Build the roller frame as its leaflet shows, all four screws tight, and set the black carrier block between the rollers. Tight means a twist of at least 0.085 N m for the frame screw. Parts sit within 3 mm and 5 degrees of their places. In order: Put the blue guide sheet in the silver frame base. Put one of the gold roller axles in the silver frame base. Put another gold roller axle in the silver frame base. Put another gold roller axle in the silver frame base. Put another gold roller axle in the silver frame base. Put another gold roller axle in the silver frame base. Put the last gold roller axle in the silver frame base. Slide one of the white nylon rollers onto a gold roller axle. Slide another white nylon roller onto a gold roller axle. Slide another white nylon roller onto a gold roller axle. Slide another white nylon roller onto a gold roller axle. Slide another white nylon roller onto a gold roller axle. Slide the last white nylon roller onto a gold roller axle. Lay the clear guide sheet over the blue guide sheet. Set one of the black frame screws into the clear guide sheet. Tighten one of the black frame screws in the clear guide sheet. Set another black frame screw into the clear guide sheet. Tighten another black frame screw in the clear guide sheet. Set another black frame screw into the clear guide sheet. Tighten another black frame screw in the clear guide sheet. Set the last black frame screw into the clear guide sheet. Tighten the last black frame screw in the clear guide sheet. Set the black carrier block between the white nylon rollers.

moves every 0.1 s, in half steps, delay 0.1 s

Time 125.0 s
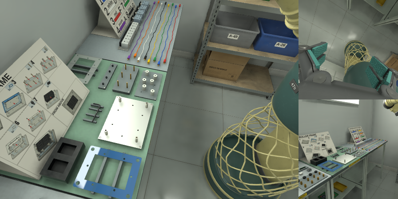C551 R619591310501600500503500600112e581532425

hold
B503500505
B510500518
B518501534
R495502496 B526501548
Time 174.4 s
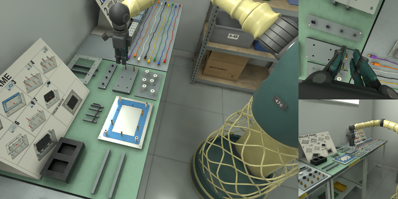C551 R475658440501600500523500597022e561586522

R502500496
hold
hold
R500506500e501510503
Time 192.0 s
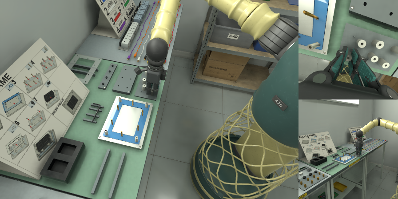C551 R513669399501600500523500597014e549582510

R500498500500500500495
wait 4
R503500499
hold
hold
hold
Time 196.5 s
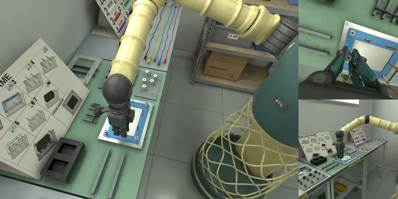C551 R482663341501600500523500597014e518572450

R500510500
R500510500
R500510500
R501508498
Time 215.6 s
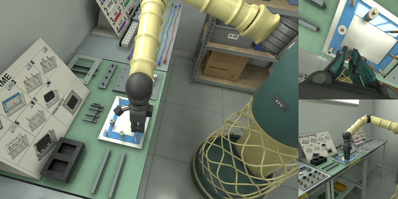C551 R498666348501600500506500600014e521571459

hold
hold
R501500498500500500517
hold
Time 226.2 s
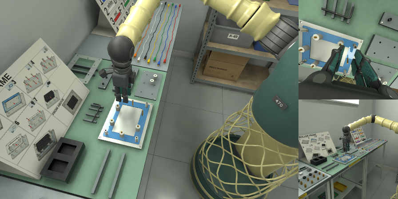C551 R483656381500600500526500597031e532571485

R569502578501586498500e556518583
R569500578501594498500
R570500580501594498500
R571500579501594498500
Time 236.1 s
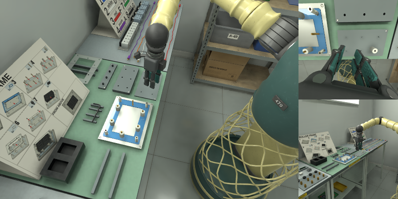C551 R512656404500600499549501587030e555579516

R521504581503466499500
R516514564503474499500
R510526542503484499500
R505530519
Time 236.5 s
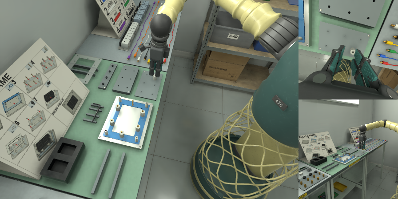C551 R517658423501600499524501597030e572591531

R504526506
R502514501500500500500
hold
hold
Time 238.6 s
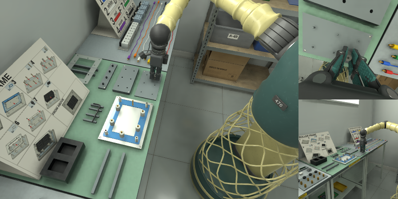C551 R517669425501600500523500597014e572593531

R501444498
R497428492e497490497
R481440463
R464464432
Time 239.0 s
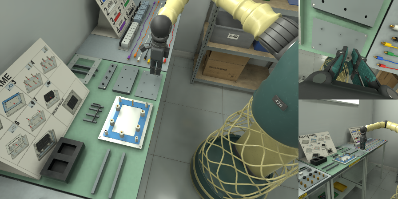C551 R517658425501600499523501597014e573592531

R452484414
R449496410
R449498410
R449498410e428464419
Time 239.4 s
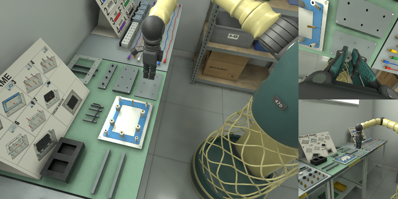C551 R506653405502600500523499597014e552577512

R449500410e433474419
R452500414e439478419
R458502425
R467504440
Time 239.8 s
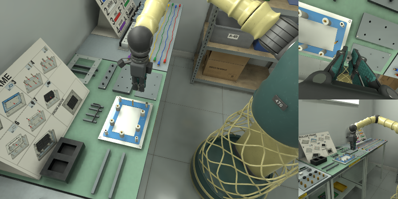C551 R496653389502600500523499597014e541572498

R479510463
R491518485
R499514497
hold
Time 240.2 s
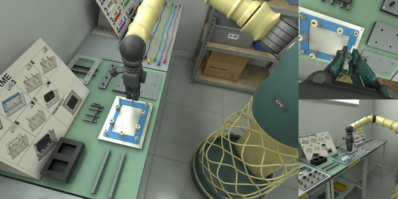C551 R491656380501600500523500597014e535571489

hold
hold
R500502500
R500506500
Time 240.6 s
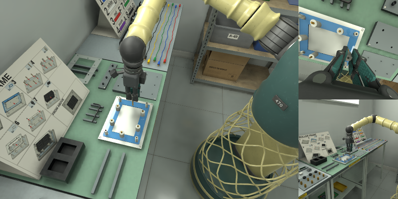C551 R491656380501600500523500597014e535571489

R499508497
R501510498
R501510498
R500510500
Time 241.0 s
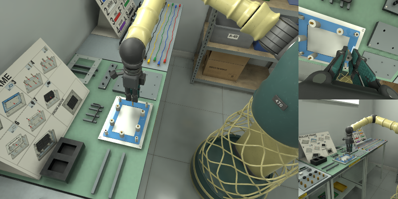C551 R491658380501600500523500597014e534572488

R500510500
R502510501
R503510499
R501510498
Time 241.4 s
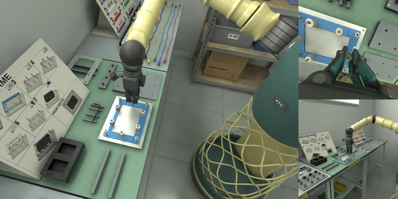C551 R491661380501600500523500597014e534573488

R500508500
R500508500
R501510498
R501510498
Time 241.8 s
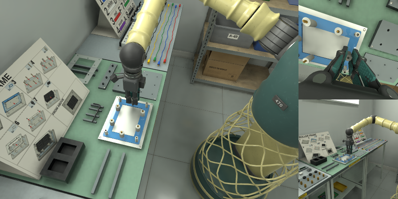C551 R491663380501600500523500597014e533574488

R501508498
R500508500
R500510500
R503510499
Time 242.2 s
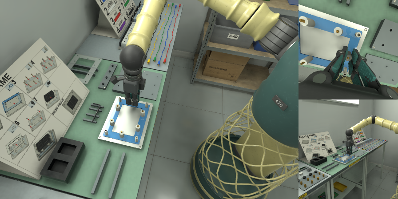C551 R491665380501600500523500597014e533574487

R503506499
R500502500
hold
hold
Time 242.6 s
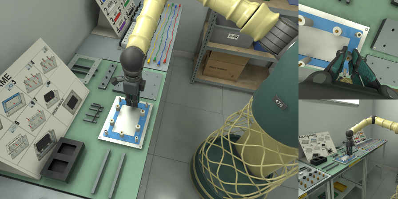C551 R491666380501600500523500597014e533575487

hold
R501500498500500500517
hold
hold
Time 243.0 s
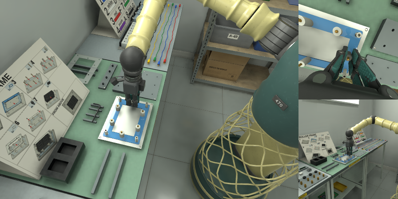C551 R491666380501600500523500597019e533575487

hold
hold
hold
R502484501
R499468502500500500514
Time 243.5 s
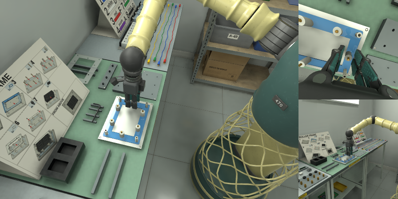C551 R491666380501600500523500597031e533575487

R493448510
R482440522
R460460548
R441488570e521516537
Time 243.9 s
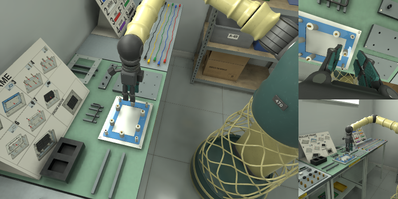C551 R486655386501600499523500597045e537572492

R434502581e521520537
R432502582e519518532
R435496579e517516527
R435496579
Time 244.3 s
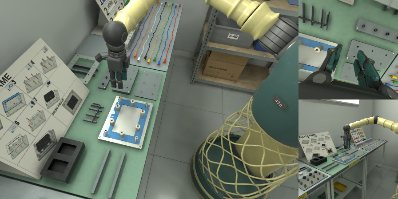C551 R473655402501600499523501597045e540575498

R433498580
R433500580
R434500581
R435498579
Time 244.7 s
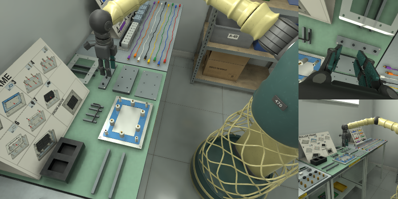C551 R456655422501600499523501597045e543578503

R435498579
R433500578
R433500580
R435500579
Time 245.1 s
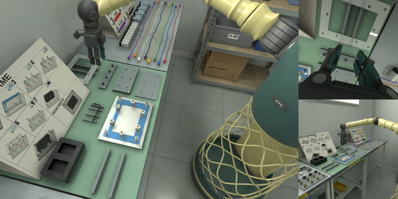C551 R442655440501600499523501597045e543580503

R435500579
R438504573
R454524552
R471542531
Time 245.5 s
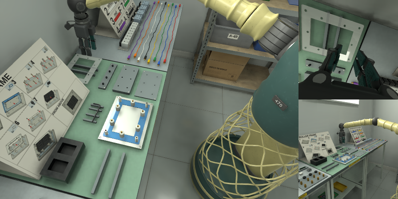C551 R429657456501600499523501597045e539582500

R487540514
R497528501
R502514496
hold
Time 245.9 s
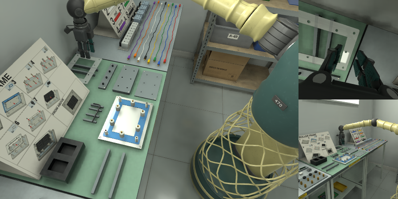C551 R427664458501600499523500597045e538585499

hold
hold
R499510497
R497522497
R497524497
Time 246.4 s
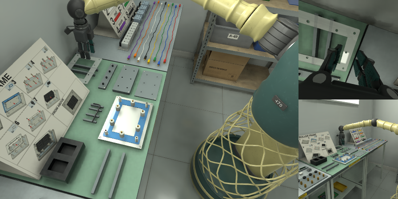C551 R427665458501600500523500597045e538585498

R499516497
R503508499
hold
hold
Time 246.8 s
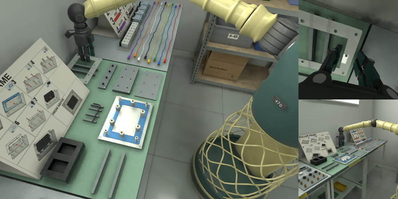C551 R427669458501600500523500597045e537586498

R501498498500500500475
hold
hold
hold
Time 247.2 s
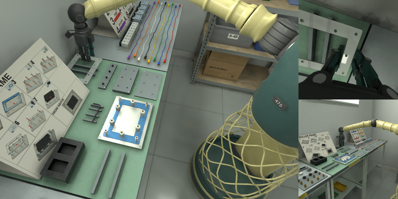C551 R427669458501600500523500597028e537586498

hold
hold
hold
R500498500500500500490
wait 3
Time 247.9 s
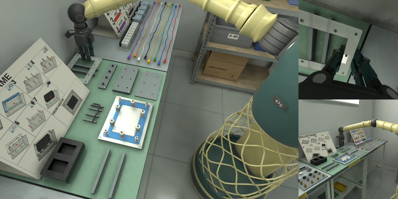C551 R427669458501600500523500597028e537586498

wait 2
R501484498
R503466499
R508442497
R520428494e516482518
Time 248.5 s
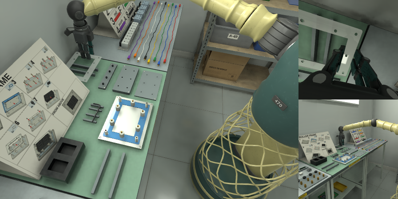C551 R427663458501600500523500597028e538584499

R552448486
R585480480
R601496478
R604498476
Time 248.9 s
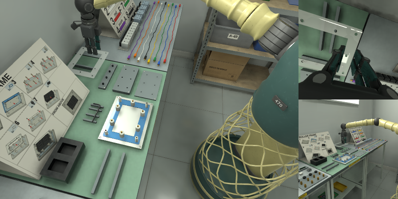C551 R443656454500600500523500597028e549583510

R602500470
R600500465
R595500456
R589500445
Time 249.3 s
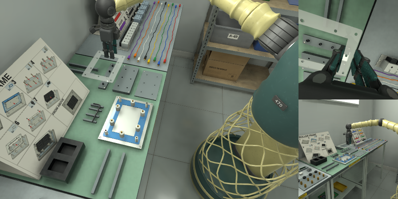C551 R464656446500600500523500597028e559585520

R578500431
R566500419
R553502408e476490479
R542502403e466484468
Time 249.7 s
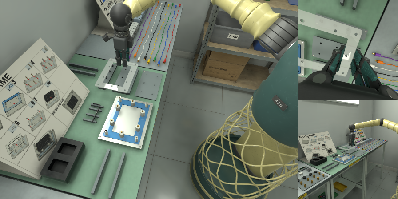C551 R478656432500600500523500597028e559584521

R533500399e456478455
R527498398e452476449
R525500397e452472444
R523500397e452472440
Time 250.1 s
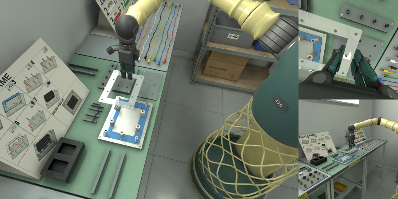C551 R485656410501600500523500597028e550580511

R522500398e452478435
R523500401e454478434
R521502416e462482442
R516506433e470492454
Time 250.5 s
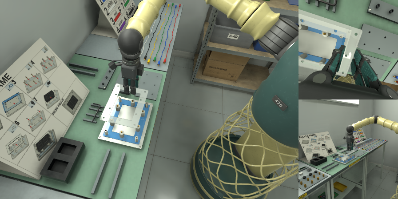C551 R489656388501600500523499597028e540574497

R510514461
R504520486
R501514498
hold
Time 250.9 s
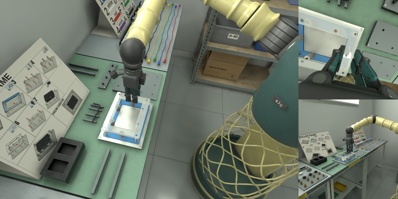C551 R491660381501600500523500597028e535574490

hold
hold
R503502499
R503508499
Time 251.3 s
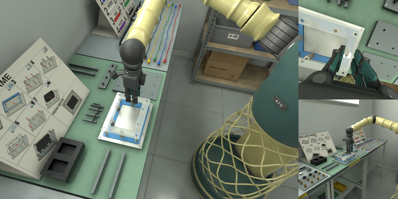C551 R491660381501600500523500597028e535574490

R501510498
R501508498
R501508498
R500508500
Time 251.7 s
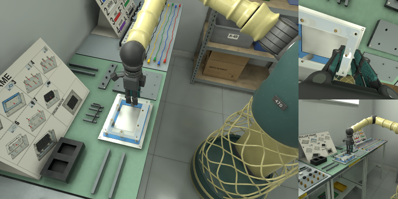C551 R491662381501600500523500597028e534574489

R500504500
hold
hold
R503500499500500500515
R501500498500500500512
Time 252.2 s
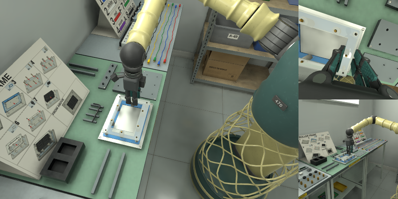C551 R491663381501600500523500597028e534575489

hold
hold
hold
hold
R502486501
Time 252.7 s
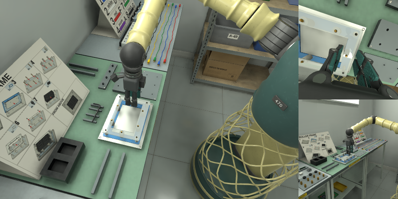C551 R491663381501600500523500597040e534575489

R498474504500500500481
R480468515
R459472528
R440484544
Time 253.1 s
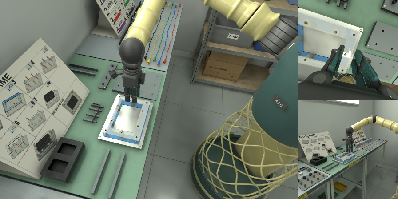C551 R489658383501600500523500597023e535573491

R429494554
R425498557
R425500557
R423500556
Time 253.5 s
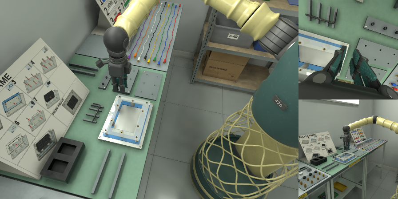C551 R472656395502600499523500597021e537575494

R423500556e498514504
R426504555e496516500
R432510551
R453528534
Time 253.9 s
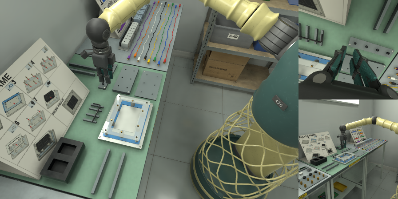C551 R456657408502600499523501597021e536578494

R476542516
R493538506
R500526500
R501512498
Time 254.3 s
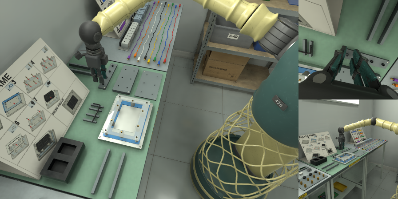C551 R451665412501600499523500597021e535581493

hold
hold
hold
R501508498
